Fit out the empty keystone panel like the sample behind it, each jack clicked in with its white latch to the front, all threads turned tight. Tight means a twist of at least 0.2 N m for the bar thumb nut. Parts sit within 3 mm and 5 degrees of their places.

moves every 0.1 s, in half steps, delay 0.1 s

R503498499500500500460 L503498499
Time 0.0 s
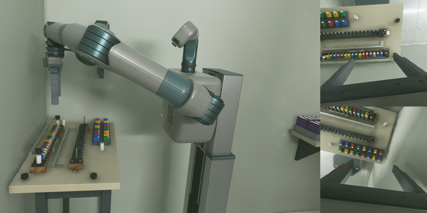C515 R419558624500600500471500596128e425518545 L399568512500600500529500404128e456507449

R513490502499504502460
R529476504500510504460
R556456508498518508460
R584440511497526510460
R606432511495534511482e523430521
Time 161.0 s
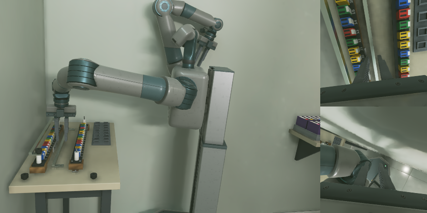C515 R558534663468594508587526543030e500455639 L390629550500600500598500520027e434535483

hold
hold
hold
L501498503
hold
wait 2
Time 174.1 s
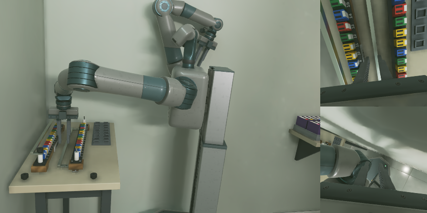C515 R558534663468594508587526543030e500455639 L394631550500600500598500520027e435536481

hold
hold
hold
hold
L502504501
L502512501
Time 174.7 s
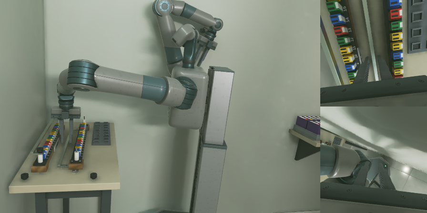C515 R558534663468594508587526543030e500455639 L395631551500600500598500520027e435535481

L502518501
L502518501e494508508
Le496500507
L502504501
hold
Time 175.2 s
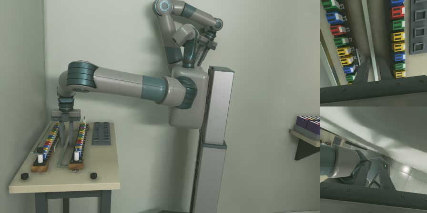C515 R558534663468594508587526543030e500455639 L395634551500600500598500520027e434537482

L502498501500500500473
hold
hold
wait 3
L500488500
L498474499
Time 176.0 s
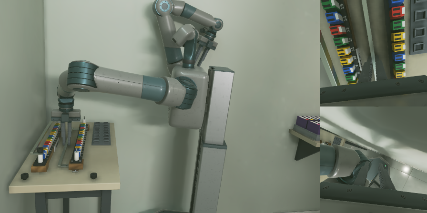C515 R558534663468594508587526543030e500455639 L395634551501600500598499520011e434536482

L497446501
L499420502
L503398504
L506390501
L524402506
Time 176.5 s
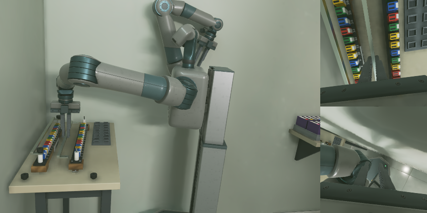C515 R558534663468594508587526543030e500455639 L395622551500600500598500520011e436531481

L544424511e517456493
L558462514e513468496
L560490515
L544506511
hold
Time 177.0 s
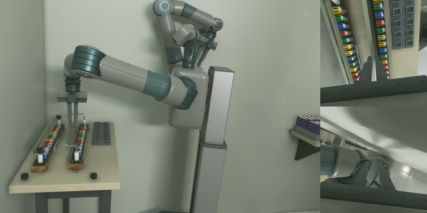C515 R558534663468594508587526543030e500455639 L403611553500600500598500520011e439523479

hold
hold
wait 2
L504502500
L503508499499500502500
L503514499
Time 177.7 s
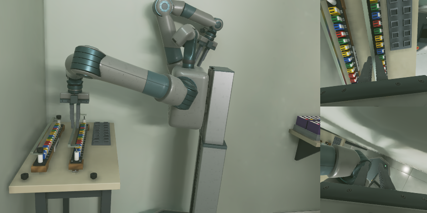C515 R558534663468594508587526543030e500455639 L405612554500600500598499520011e440523479

L502514501
hold
hold
hold
L502498501
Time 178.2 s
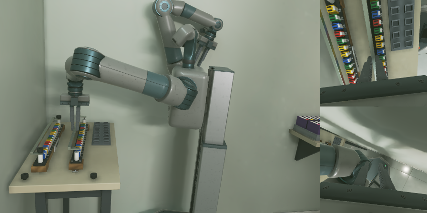C515 R558534663468594508587526543030e500455639 L405615553500600500598500520011e439524479

hold
L502498501
L504502502
L503508504
L503510504
L503508499
L502504496
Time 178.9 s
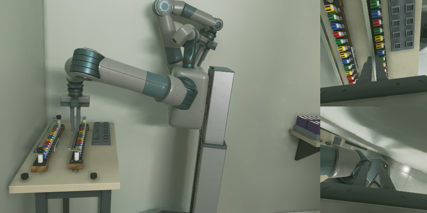C515 R558534663468594508587526543030e500455639 L405617554500600500598500520011e439525479

L499500497
L500500500
L505498503
hold
L505498503
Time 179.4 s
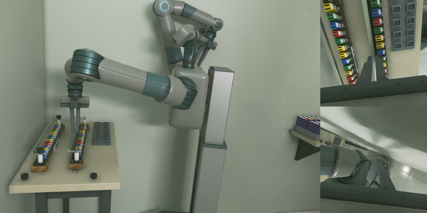C515 R558534663468594508587526543030e500455639 L405618553500600500598500520011e439526479

L502498501
L502502501
hold
L502502501
hold
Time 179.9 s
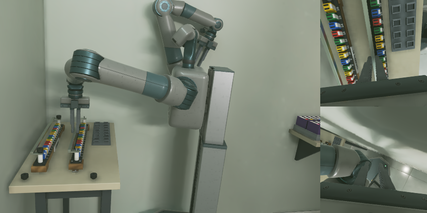C515 R558534663468594508587526543030e500455639 L405618553500600500598500520011e438526479

L502498501
hold
hold
L502500501498500499516
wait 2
L502498501
L504482497499492502511
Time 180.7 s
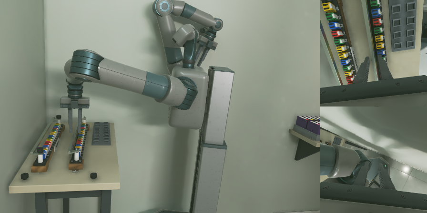C515 R558534663468594508587526543030e500455639 L405618553500600500598500520027e438527480

L507452490499478502500
L521438468501450503500
L540446435502418501500e552464437
L559470402500392500500e569472412
L568486384500378500500e583482399
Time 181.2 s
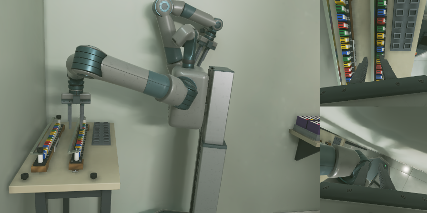C515 R558534663468594508587526543030e500455639 L407611549499600500591501541038e442522475

L572496377500372500500e590498393
L572498375500370500500e599506393
L574498376501370498500e604532389
L574496376499370497500e610548390
L574498376498370499500e617554393
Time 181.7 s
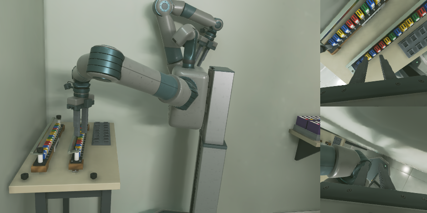C515 R558534663468594508587526543030e500455639 L421610525499600500527500596038e461521453

L572498375498370499500e621570402
L574498376498368499500e626580411
L574498376498368499500e634588418
L573500378498370499500e636586430
L571502379498372499500e637588442
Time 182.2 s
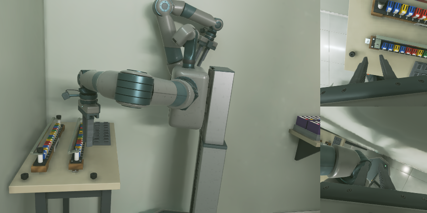C515 R558534663468594508587526543030e500455639 L435610499500600501440499580038e487536432

L561524398498390499500
L543558430498424499500
L524586461498458499500
L511596483498482499500
L505580496
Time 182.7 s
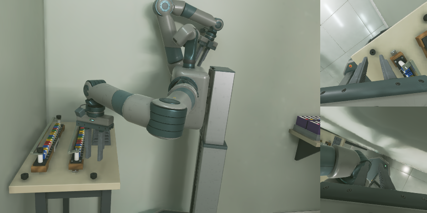C515 R559534663468594508587526543030e500455639 L446617481499600501403499525038e508551424

L503548499
hold
hold
hold
L501498503
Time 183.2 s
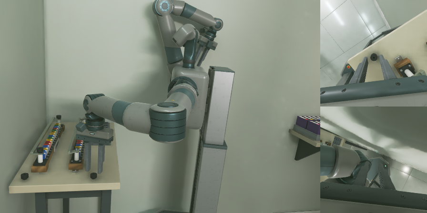C515 R558534663468594508587526543030e500455639 L446628480500600500402500522038e509553424

L501500503
L501510503
L502522501
L502526501
L502522501
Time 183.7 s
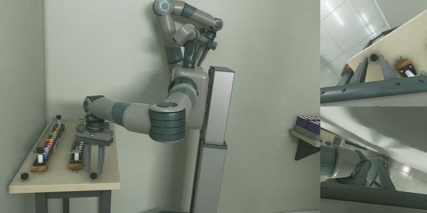C515 R558534663468594508587526543030e500455639 L446630480500600500402500522038e509553424

L502514501
hold
hold
L504498502500500500462
hold
